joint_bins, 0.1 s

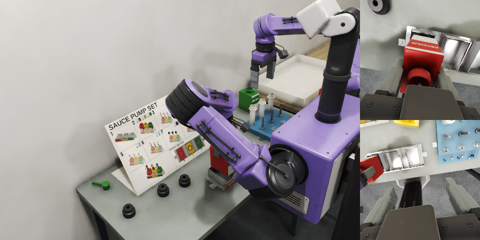R joints 152 48 61 113 -8 -117 96, 384 -180 346, 0 0 -100, 0 -100 0, 94. L joints 136 20 52 118 -36 -68 90, 386 52 144, 0 0 -100, -2 -100 0, 58. Torso joints 716. Base. Camera -245 817 925, 63 -56 -54, -69 -72 -7

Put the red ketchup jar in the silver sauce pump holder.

128 128 128 128 128 128 128 255 126 128 127 128 125 130 126 145 128 128 128 128
